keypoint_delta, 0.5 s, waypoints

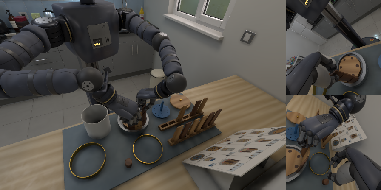R -36 429 323, 0 100 0, 100 0 -8, 18, tips 15 31 125, 24 63 125, 7 63 125, -10 40 66, -21 39 60. L 27 473 434, -15 98 -11, 82 6 -57, 3, tips 15 -37 124, 24 -54 126, 6 -55 126, -10 -43 56, -22 -41 51. Base. Camera 1530, 3 67 74, 100 -5 0

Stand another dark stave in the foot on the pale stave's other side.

R500501499505499500496499501t500500500i500499500m500500500l500500500 L500522500496500503504500497t501491497i499505498m500505498r500500500l501501500 B500500500
